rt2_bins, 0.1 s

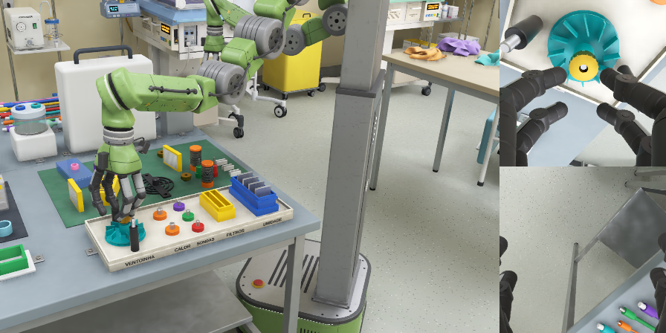R 443 -193 117, 0 0 -100, 1 100 0, 126, tips 18 -74 147, 18 74 147, -18 74 147, -18 -74 147. L 273 765 89, 3 13 -99, -98 22 0, 28, tips 18 22 147, 18 -22 146, -18 -22 147, -18 22 147. Base. Camera -283 1585 650, 28 -86 -43, -95 -32 3

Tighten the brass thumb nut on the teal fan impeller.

0 128 128 128 128 128 128 0 128 128 128 128 128 128 128 128 128 128 128 128 125 128 126 129 128 173 198 128 128 128 128 128 128 128 128 128 128 128 128 128 128 128
